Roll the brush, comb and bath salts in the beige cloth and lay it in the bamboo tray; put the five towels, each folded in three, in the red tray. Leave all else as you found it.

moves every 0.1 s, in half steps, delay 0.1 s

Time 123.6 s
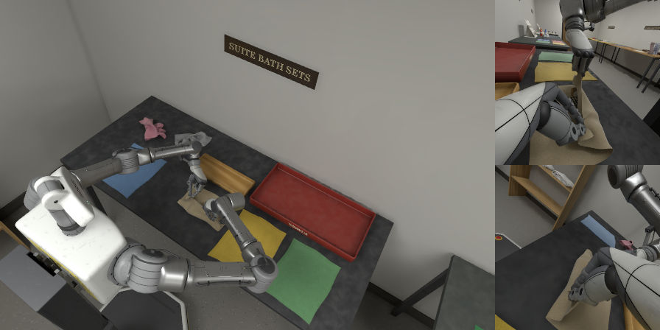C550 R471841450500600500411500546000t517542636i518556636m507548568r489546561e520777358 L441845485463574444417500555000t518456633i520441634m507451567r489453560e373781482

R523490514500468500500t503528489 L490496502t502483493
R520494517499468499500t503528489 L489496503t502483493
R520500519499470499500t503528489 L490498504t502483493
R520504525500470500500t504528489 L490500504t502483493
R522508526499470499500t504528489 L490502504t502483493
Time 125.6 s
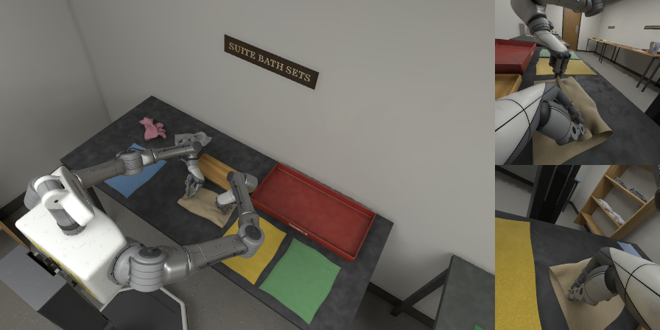C550 R485851463500600500402500480000t517543636i519556636m507549568r489546561e509777389 L438851490463574444417500555000t517456633i520441634m507451567r489453560e378781480

Rt503527489 Lt502482493
Rt503527489 Lt502482493
Rt503527489 Lt501482492i500518492
Rt503527489 L491496492t502482492
Rt503527489 Lt501482492
Rt503527489 L491496495t501481493
Rt503527489 Lt502481493
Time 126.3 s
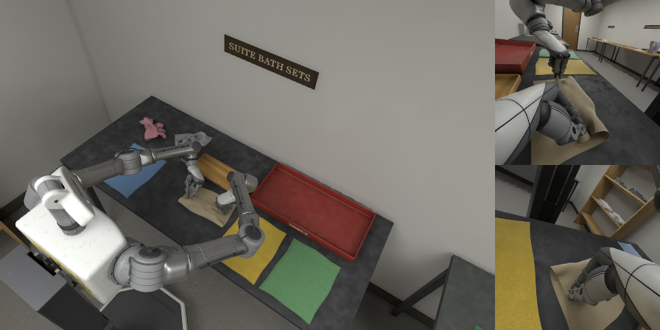C550 R485851463500600500402500480000t517543636i519556636m507549568r489546561e509777389 L437851489463574444417500555000t517457633i518441634m507451567r489453560e376781480

Rt503527489 Lt502481493
Rt503527489 Lt502481492
Rt503527489 Lt502481492
Rt503527489 Lt502481492
Rt503527489 Lt502481492
Rt503527489 Lt502481492
Rt503527489 Lt502481492
Rt503527489 Lt502481492
Rt503527489 Lt502481492
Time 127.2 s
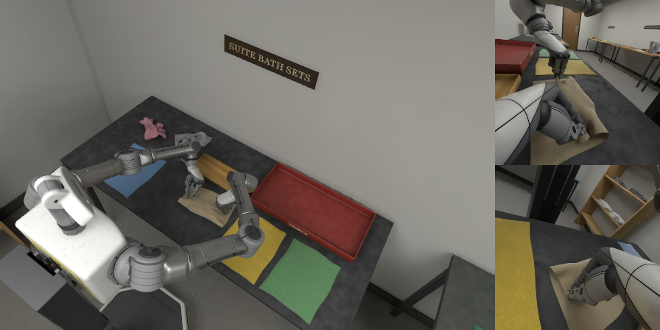C550 R485851463500600500402501480000t517543636i519556636m507549568r489546561e509777389 L437851489463574444417500555000t517456634i518441634m507451567r489453560e376781481

Rt503527489 Lt502481492
Rt503527489 Lt502481492
Rt503527489 Lt502481492
Rt503527489 Lt502481492
Rt503527489 Lt502481492
Rt503527489 Lt502481492
Rt503527489 Lt502481492
Rt503527489 Lt502481492
Rt503527489 Lt502481492
Rt503527489 Lt502481492
R500496500t503527489 L496496499503500500500t502481492
R504498504t503527489 L497496503504500498500t502481492
R506498508t503527489 L500494506506500497500t502481492
R507498510t503527489 L502496507507500496500t502481492
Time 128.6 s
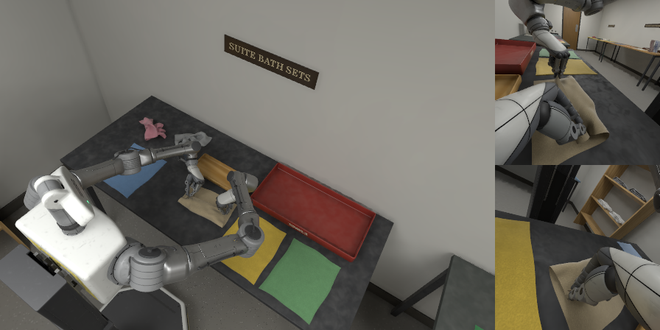C550 R486851464500600500402500480000t517543636i519556636m507549568r489546561e509776389 L438851490463575445417500555000t517456634i518441634m507451567r489453560e376781481

R507498510t503527489 L500496508508500494500t502481492
R506500508t503527489 L499496507508500494500t502481492
R506502508500500500500t503527489 L499498504507500496500t502481492
R503504506t503527489 L500502503506500497500t502481492
R502508504t503527489 L500506503504500496500t502481492
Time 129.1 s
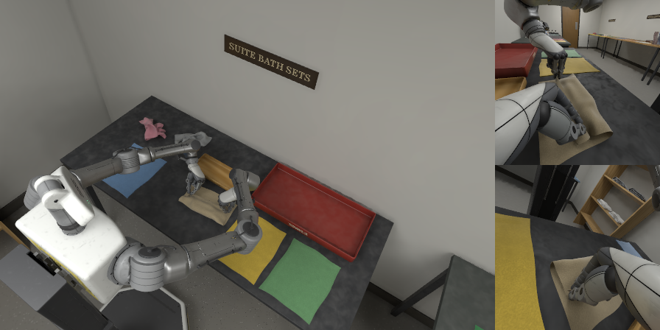C550 R488851467500600500402500480000t517543636i519556636m507549568r489546561e507776392 L439851493466580450417500555000t517456634i518441634m507451567r489453560e374781482

R501508501t503527489 L499508501t502481492
R500506500t503527489 L496506499504500498500t502481492
Rt503527489 L496502496t502481492
Rt503526489 Lt502481492
Rt503526489 Lt502481492
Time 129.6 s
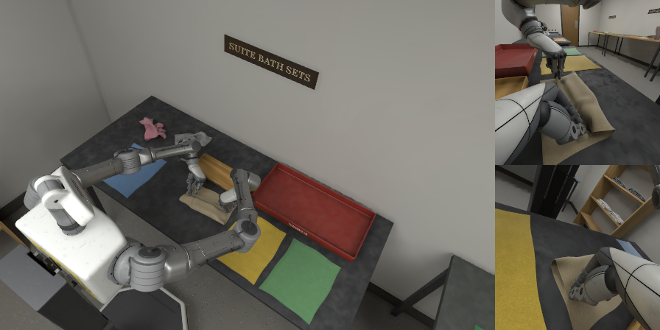C550 R488853467500600500402500480000t517544635i519557636m507549568r489546561e505777394 L440853494468582453417500555000t517456634i518441634m507451567r489453560e375781481

Rt503526489 Lt502481492
Rt503526489 Lt502481492
Rt503526490 Lt502481492
Rt503526489 Lt502481492
Rt503525490i504475489 L496498496499498499500t502482493i503517493
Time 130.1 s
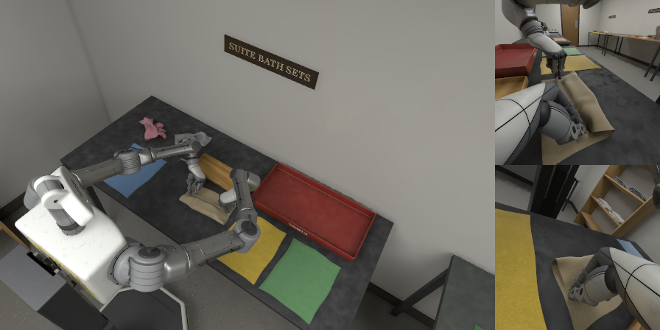C550 R488853468500600500402500480000t517543635i519557636m507549568r489546561e505777394 L440853494468582453417499555000t517456634i518441634m507451567r489453560e376781481

R499500499t501514494i501486494m500499504r500499503 Lt500492496i501509496m500500502r500501503
Rt499497498i499504498m500499506r500499506 L494496497500500500500t498506500i499496500m500502508r500503507
Rt498487499i499513499m500497509r500499506 Lt498513501i499489501m500503510r500502507
Rt498486499i499515499m500500506r500499506 Lt498514501i499487502m500501509r500501506
Rt498488500m500500503r500499505 Li499491501r500501505
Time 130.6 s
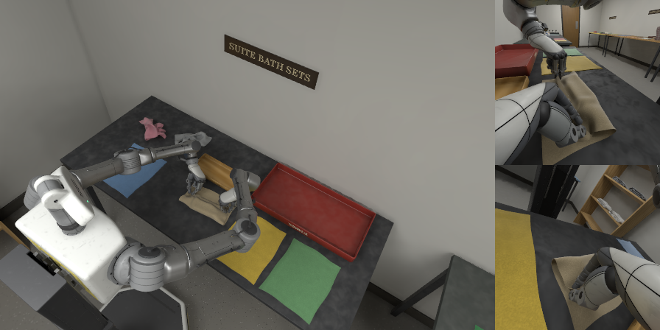C550 R489853468500600500402500480000t517540634i518560635m507547574r489545566e505777394 L440853494468582452417500555000t517461634i517437634m507454574r489456566e376781481

Rt499496500i499504500m500500502r500499504 Lt499503500i499497500
Ri499500501m500500502 Lm499500502
Rm500500502
Rm500501502
Ri500499500
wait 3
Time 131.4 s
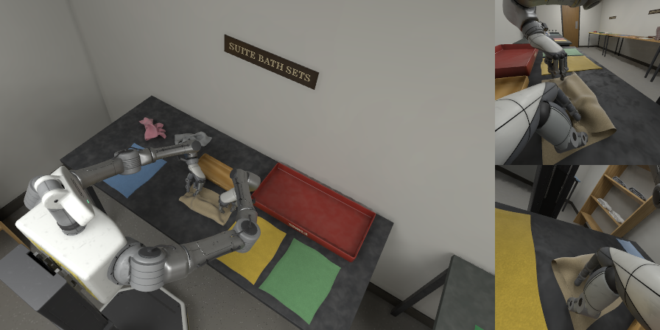C550 R488853468500600500402500480014t515530634i516571636m507547580r489544571e505777394 L440853494468582452417500555013t515470634i516429635m506453580r489457571e376781481

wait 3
R500494500500502500500 L497494497501500499500
R501492501500504500500 L499490499506500497500
R503488506500508500500 L500486503508500494500
R506484508500514500500 L502482507511500491500
R509480511500518500500 L504478510512500490500e474490519
R509478511500520500500 L506476508517500488500e465490522
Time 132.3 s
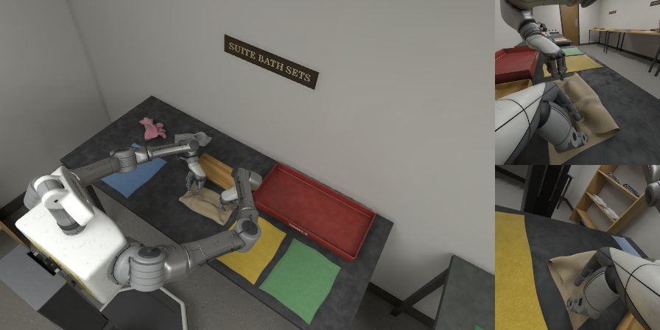C550 R490851469500600500401500488014t515530634i516571636m507547580r489544571e506776394 L441851496472586458417500555013t515470634i516429635m506453580r489457571e371782483

R507476510500526500500 L506474508518498487500
R506474511501532499500 L503474508519498485500
R502476510501534499500e515490481 L504474507521500484500
R499476510501536501500 L506474506524500484500
R497476511501538501500 L506476506524500484500
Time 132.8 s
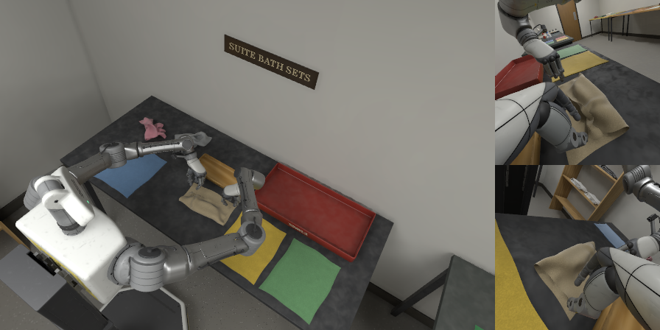C550 R492845473500600500401501514014t515530634i516571636m507547580r489544571e510774389 L444845499483595475417500555013t515470634i516429635m506453580r489457571e358780489

R495476511501538501500 L504476504521500484500
R492476514500536500500 L506476503521500484500
R489478512500534500500 L504478501519500485500
R489482509501530499500 L504482498517500488500
R492486506503524500500 L503484497514500491500
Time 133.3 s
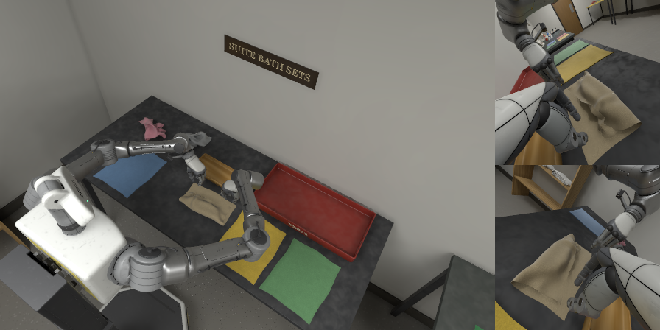C550 R490839477500600499412501548013t515530634i516571636m507547580r489544571e514773382 L446839501497600495417500555013t515470634i516429635m506453580r489457571e346780492

R493490504501516501500 L500490497510500493500
R496492502501510501500 L499494499506500494500
L499496499
hold
hold
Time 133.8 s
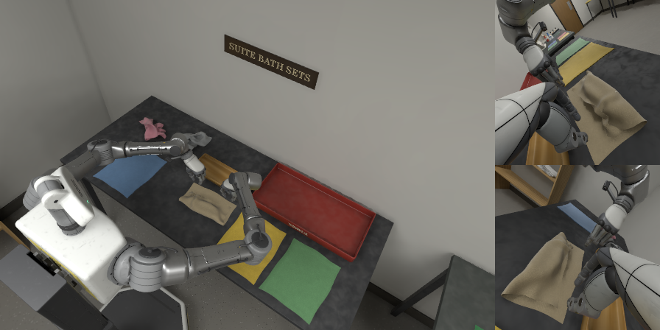C550 R489838478500600500417500555013t515530634i516571636m507547580r489544571e515773380 L447838502500600500417500555013t515470634i516429635m506453580r489457571e344780492

hold
hold
L500498500
L501500501
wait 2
R496498499 L499498499t500501500
R490498499t499497500i500504500 L497498500t499504500i500496500
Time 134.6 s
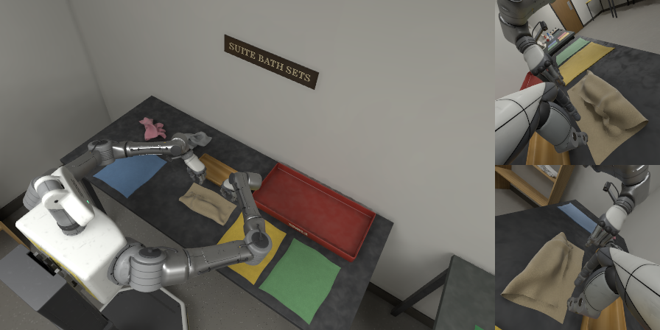C550 R489838478500600500416500555013t515530634i516571636m507547580r489544571e515773380 L447838502500600500417500555013t515470634i516429635m506453580r489457571e345780492

R487498499499498499500t499493500i500507500 L493496502t499507500i500493500
R482498499t498490500i500510500 L489494503t499510500i500490500
R473498499500496500500t498489500i500511500e496498510 L486494503t498511500i499489500
R466498498500494500500t498489500i500511500 L483494506t498511500i499489500
R460496498500494500500t498489500i500511500 L480492509t498511499i500489500
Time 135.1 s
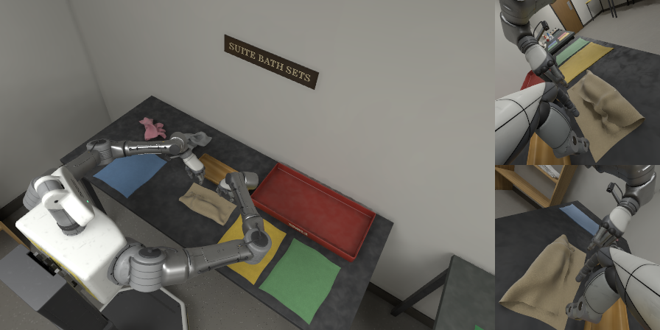C550 R484838478500600500415500552033t513517634i516585636m507547580r489544571e515772381 L445837503500600500417500555033t513483634i516415635m506453581r489457571e342780493

R455498498500494500500t499492500i500509500 L478492509t498508499i500492500
R452498498500492500500 L478492506
R455498498500492500500 L479494505i500498500
R455498498501492501500t500499500 L480494506
R455502498 L482494505
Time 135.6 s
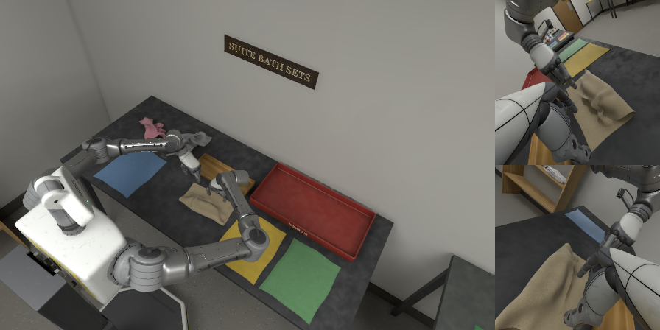C550 R472838478500600500412500547046t512509634i516594636m507547580r489544571e513774384 L440836506500600500417500555045t512492634i516407635m506453581r489457571e338779493

R455506498500498500500 L483492503
R455512498500498500500 L483492503
R458516498500498500500 L483492503
R469518498 L487494502
R480518498500498500500
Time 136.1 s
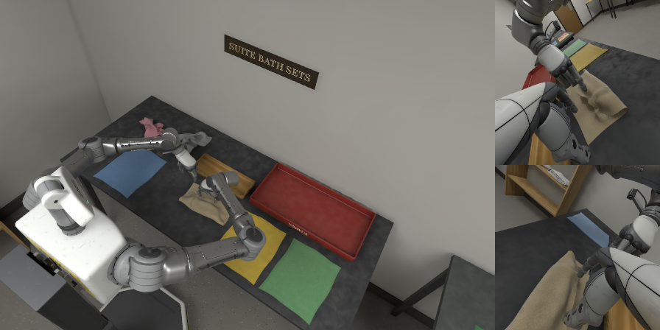C550 R462842478500600500411500545046t512508634i516594636m507547580r489544571e510778386 L436834507500600500417500555046t512492634i516407635m506453581r489457571e334778494

R489520497 L497498497
R494518497
R500516497 L499498499
R500514497
R500512497
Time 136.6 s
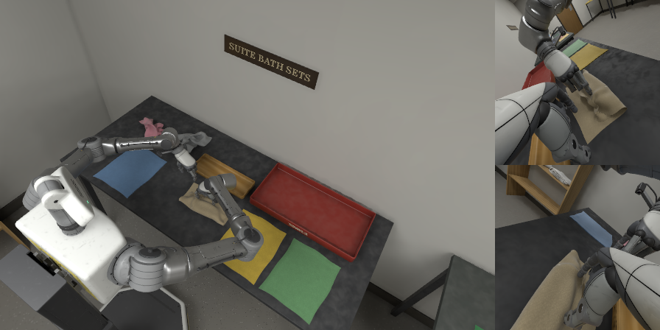C550 R461847477500600499410500544046t512508634i516594636m507547580r489544571e509780387 L435834507500600500417500555046t512492634i516407635m506453581r489457571e334778494

R499508499
R499506499
hold
R500504497
hold
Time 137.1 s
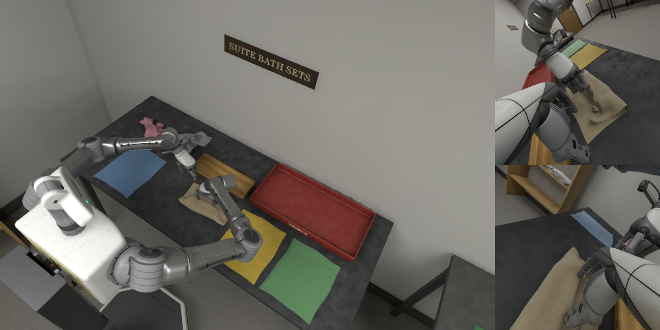C550 R460848477499600500410499544046t512508634i516594636m507547580r489544571e508781386 L435834507500600500417500555046t512492634i516407635m506453581r489457571e334778494

Rt500504500i500495500
Rt500511500i501488500m500500497r500500497
Rt501519499i502480499
Rt500514499i501483499m500500496r500500497
Rt499494500i499504500m500500502r500500502
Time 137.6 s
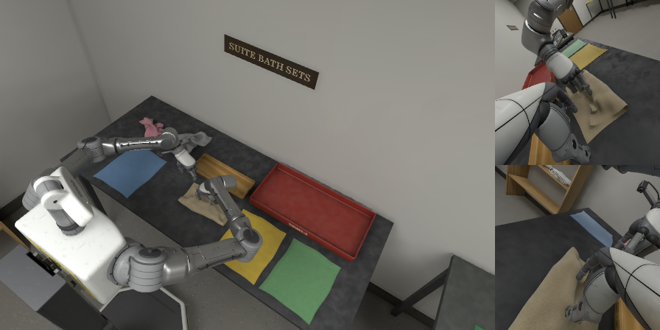C550 R460848478499600500410499544030t513519634i517581635m507547577r489544569e508781386 L435834507500600500417500555046t512492634i516407635m506453581r489457571e334778494

Rt498486499i499518500r500500503
R497504497t498483499i499521500
Rt499493499i499519499
Rt500500501i500513499
R496502496
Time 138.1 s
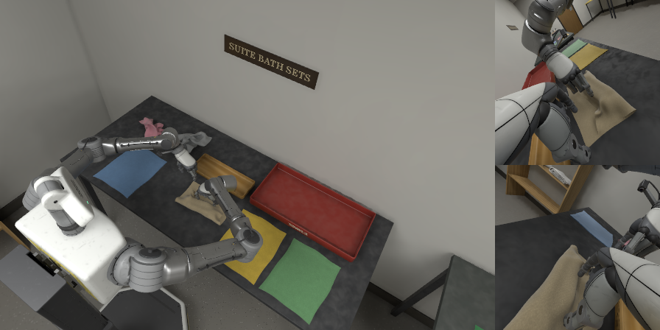C550 R461849477499600500410500544052t511506633i516600635m507547580r489544571e508781386 L435834507500600500417500555046t512492634i516407635m506453581r489457571e334778494

R494498494501502499500t500502500i500499500
R493498490501504499500i500495501e503496497
R493498487500506500500i500494501
R493498485500506500500i501494501
R491500483500506500500i501494500
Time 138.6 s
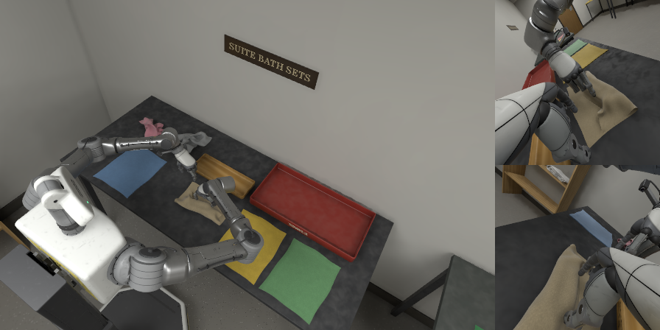C550 R459848476500600500412500547048t512508634i516598635m507547580r489544571e509781385 L435834507500600500417500555046t512492634i516407635m506453581r489457571e334778494

R491500483
R490500485499504499500i501496500
R490498485499506499500i500497501
R491498486500506500500
R493498487500504500500
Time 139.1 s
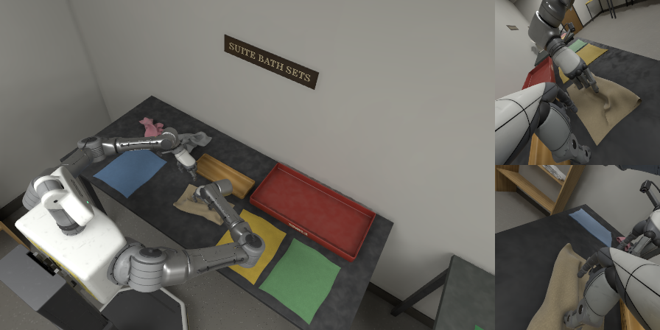C550 R457848472500600500414500552046t512508634i516593635m507547580r489544571e510782381 L435834507500600500417500555046t512492634i516407635m506453581r489457571e334778494

R494498489500504500500i501499500
Ri501500500
R497498494
hold
Ri500501500
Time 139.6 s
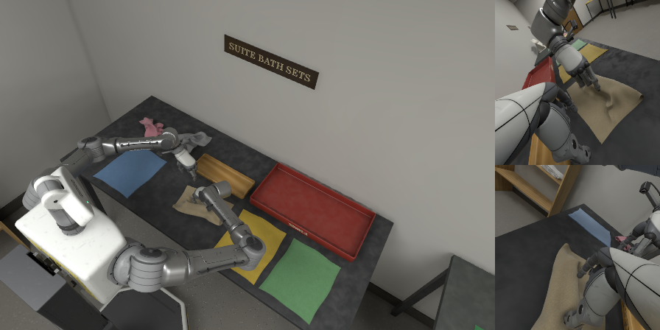C550 R456848470500600500416500554045t512508634i516592636m507547580r489544571e511783379 L435834507500600500417500555046t512492634i516407635m506453581r489457571e334778494

hold
hold
Ri500501500
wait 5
Ri500501499
hold
hold
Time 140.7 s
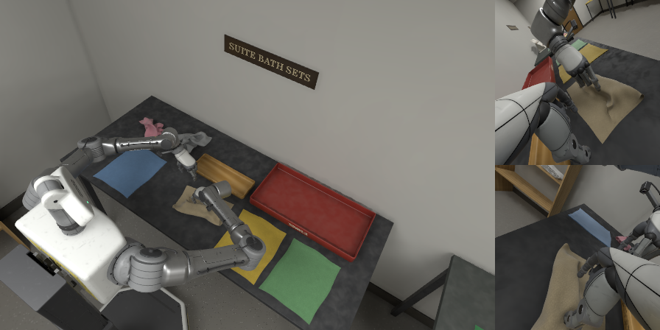C550 R456848470500600500415500553046t512508634i516594635m507547580r489544571e511782379 L435834507500600500417500555046t512492634i516407635m506453581r489457571e334778494

hold
R499494499i500499501
R499488499
R500480497
R501472499
R501470499
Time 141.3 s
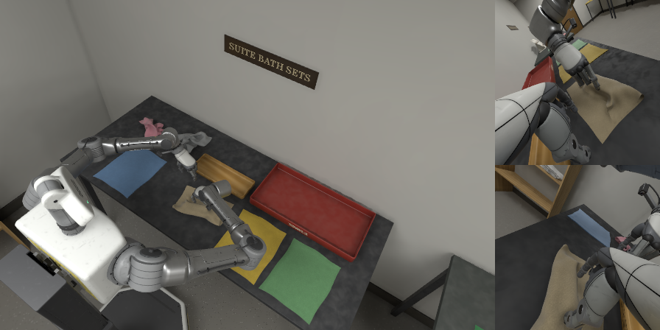C550 R456845470500600500415500553046t512508634i516593636m507547580r489544571e512781379 L435834507500600500417500555046t512492634i516407635m506453581r489457571e334778494

R504470498
R511476500500496500500
R518480501500492500500
R528484505500490500500
R540486508500488500500
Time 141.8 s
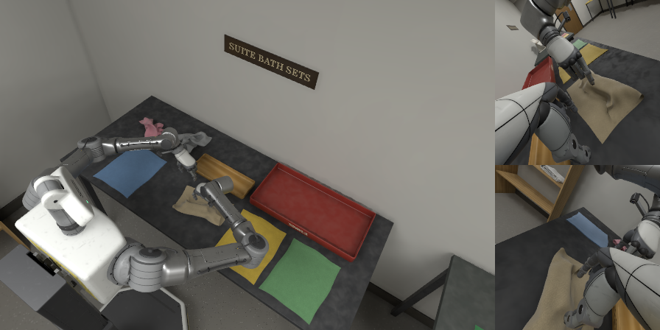C550 R459839471500600500414500550046t512508634i516593636m507547580r489544571e514777380 L435834507500600500417500555046t512492634i516407635m506453581r489457571e334778494

R551488510500488500500
R558490511500488500500
R555492511499490499500
R547494509499494499500
R533496506500496500500
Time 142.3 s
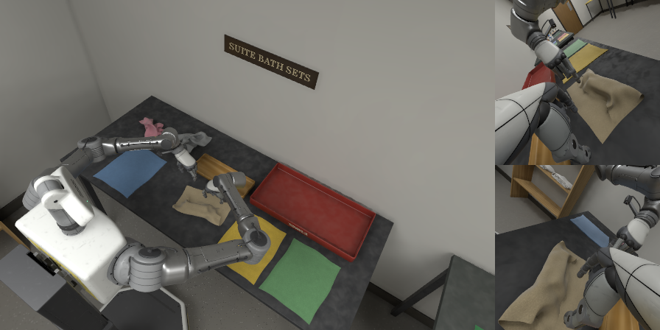C550 R472837474500600500409500542046t512508634i516593636m507547580r489544571e514773382 L435834507500600500417500555046t512492634i516407635m506453581r489457571e334778494

R521498504
R508498500
R501498499
hold
hold
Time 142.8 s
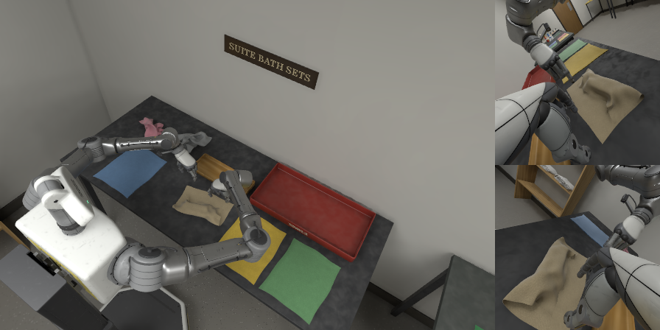C550 R477837475500600500408500540046t512508634i516593636m507547580r489544571e514772383 L435834507500600500417500555046t512492634i516407635m506453581r489457571e334778494

R492500500500498500500 L496498499
R484500502500496500500 L493498502
R472502506501494499500 L487498505
R461506509501494499500 L483498506
R452510512500492500500e480506533 L479498508
R449512512500490500500 L478498509
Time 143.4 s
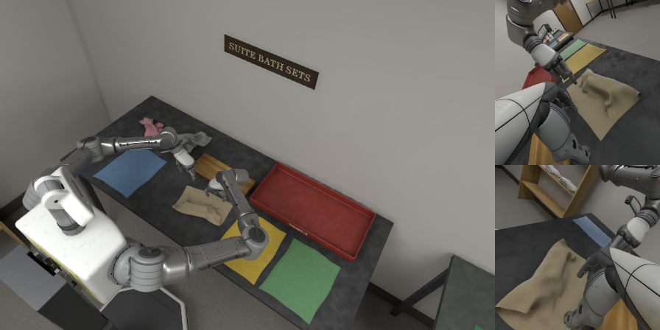C550 R472838477500600500407500537046t512508634i516593636m507547580r489544571e512774385 L433834508500600500417500555046t512492634i516407635m506453581r489457571e332778494

R452514512500488500500 L478498509
R459518511500488500500 L480498506e492492503
R469520509500488500500 L485498505
R478522506500490500500 L487498502
R486522503501494499500 L489498500
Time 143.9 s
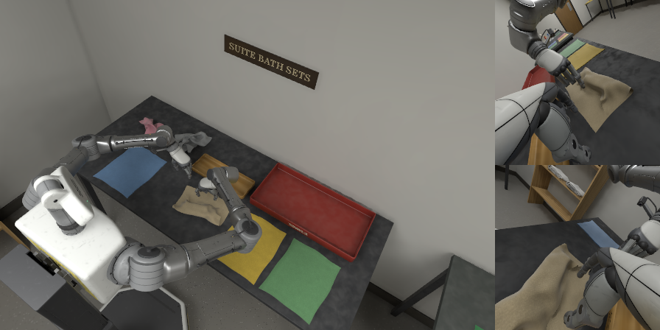C550 R461843480500600500404500527046t512508634i516593636m507547580r489544571e506776393 L428834510500600500417501555046t512492634i516407635m506453581r489457571e328776494

R492524500 L490498499
R494528500 L493498499
R496530502500500500500 L494498497
R497524500 L496498496
R499520499 L496498496
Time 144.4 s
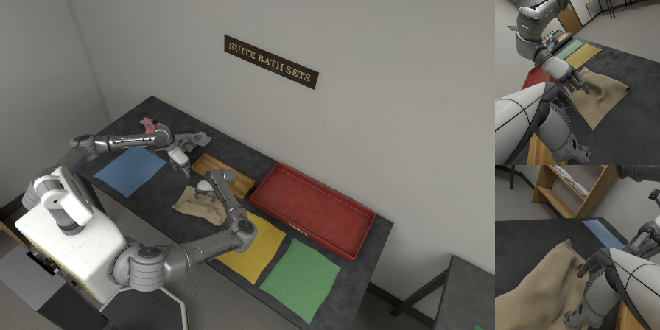C550 R459850481500600500403500524046t512508634i516593636m507547580r489544571e503780396 L426834511500600500417500555046t512492634i516407635m506453581r489457571e326776494

R500514497
R500508497
hold
R500500497
hold
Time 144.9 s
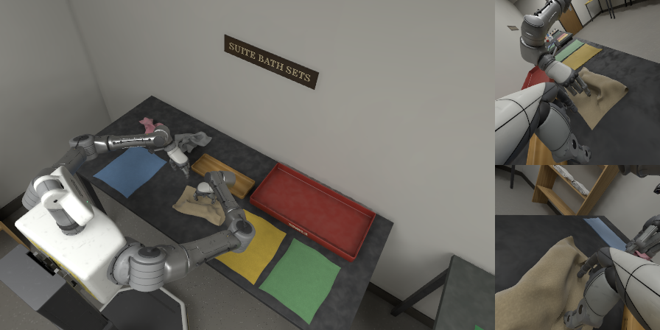C550 R458854481500600500403500524046t512508634i516593636m507547580r489544571e501782396 L426834510500600500417500555046t512492634i516407635m506453581r489457571e326776494

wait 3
L501498496
hold
R501498496
hold
R500498497
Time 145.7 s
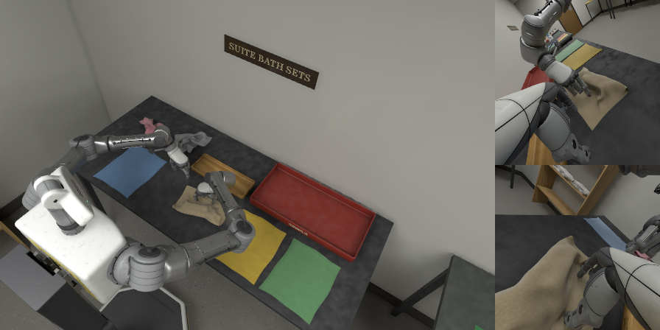C550 R459854481500600500403500524046t512508634i516593636m507547580r489544571e501782396 L426834510500600500417500555046t512492634i516407635m506453581r489457571e326777494

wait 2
R497498494
R494498492
R493498487
R491498486
R490498485500502500500
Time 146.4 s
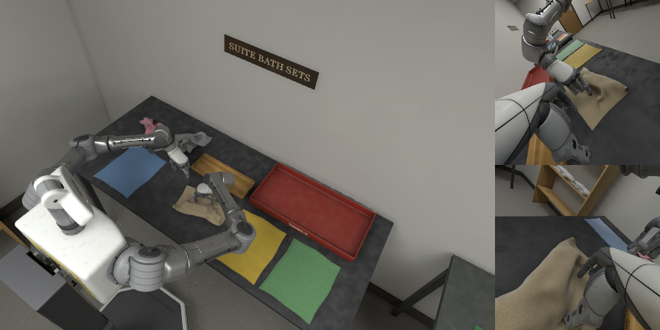C550 R458854480500600500403500524046t512508634i516593636m507547580r489544571e502782395 L426834510500600500417500555046t512492634i516407635m506453581r489457571e326777494

R488498483500504500500
R488498483501508501500
R490498485500512500500
R493498485500516500500e511500486
R491498486500516500500
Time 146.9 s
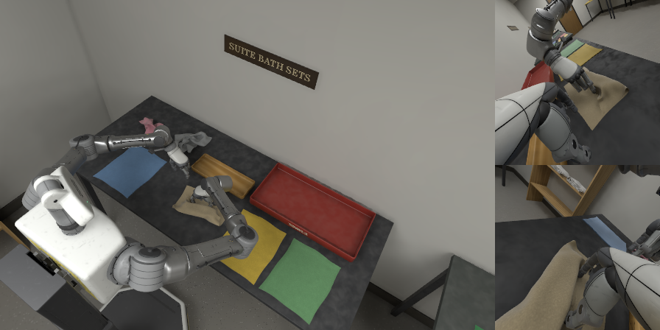C550 R455854476501600500405501531046t512508634i516593636m507547580r489544571e504783390 L426834510500600500417500555046t512492634i516407635m506453581r489457571e326777494

R493498487501516501500
R493498487501516501500t500500501
R493498487500516500500
R494500489500514500500
R496500490500512500500
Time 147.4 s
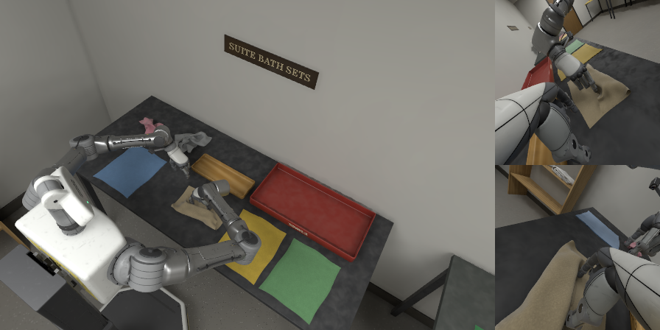C550 R453854473500600500411500546046t512508634i516593636m507547580r489544571e507785385 L426834510500600500417500555046t512492634i516407635m506453581r489457571e326777494

R497498494501508501500t500501500
R498498496500506500500
hold
hold
Rt500501499
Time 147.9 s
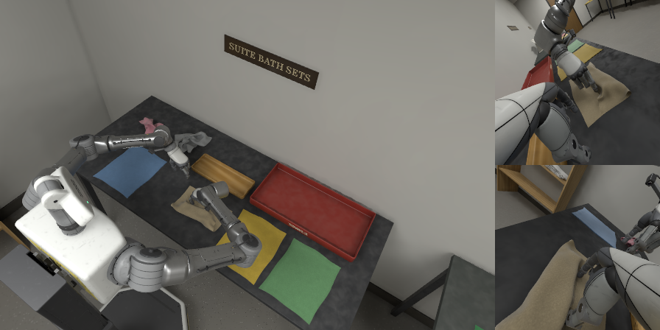C550 R453854473500600500413500550045t512509634i516593636m507547580r489544571e508785383 L426834510500600500417500555046t512492634i516407635m506453581r489457571e326777494

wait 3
Rt500499500
Rt501503501i500498500 Lt500497500i500504500
R499494499t501504501i500496500 L500498497499500501500t500498500i500503500
R501492501 L503500494497500503500t501491500i501509500m500500498r500499499
R504488504t500502500 L506502494497500503500t500498500i500502500m501500500r500499500
R507486504500502500500t500510499i500490499m500500498r500500498 L508504494496500504500t500497500i500504500
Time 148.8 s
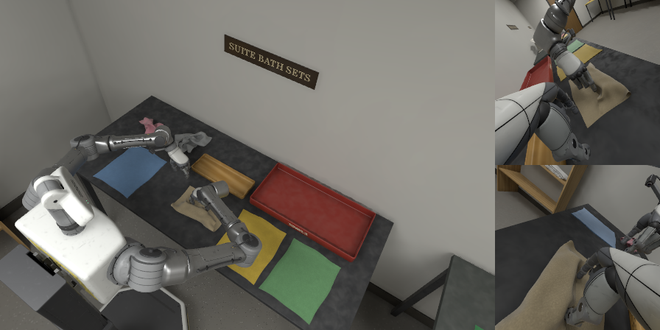C550 R453853473500600500413500550040t512513634i516590636m507547580r489544571e508785383 L426835510499600498417500555037t513487634i517413635m506453580r489456571e327777494

R510482507t500497500i500499500m500500501r499500500 L513508493493500504500t500501500i500498500m500500501r500500501
R519480509499502501500t500498500r500500501 L517510488490500507500
R527480512493502504500i500505500r500500501 L518514487489500509500
R538480509487504507500 L524514487486500509500
R551480507485504510500 L528518485485500510500
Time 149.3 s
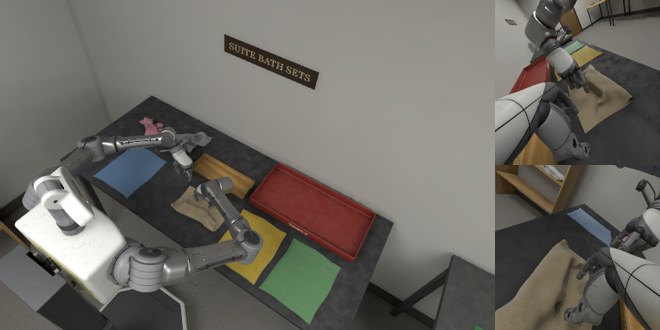C550 R459848476497600495415500552039t512513634i516589635m507547581r489544571e509781386 L431838507492599488417500555038t513487634i517412635m506453580r489456571e336778494

R561480503483504512500 L532520484485500510500
R564482500480504512500 L534522482485500510500
R559486496480504512500 L531520482485500510500
R549492495480502512500 L527522484488500510500
R541502492482502510500 L524522484488500510500
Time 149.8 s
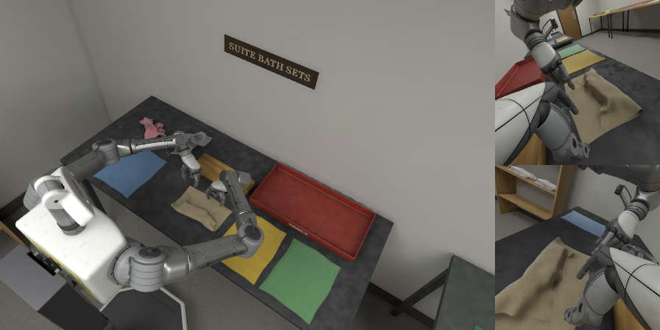C550 R473845476487597481416499555039t512513634i516589635m507547581r489544571e509777389 L438844503484596475417500555038t513487634i517412635m506453580r489456571e350779492

R532510492482500507500 L519522483489500509500
R528516491482500507500 L517520483490500510500
R521518492485500507500 L514518486492500509500
R515518493487500507500 L510514487493500507500
R510518496490498504500 L507512487494500506500
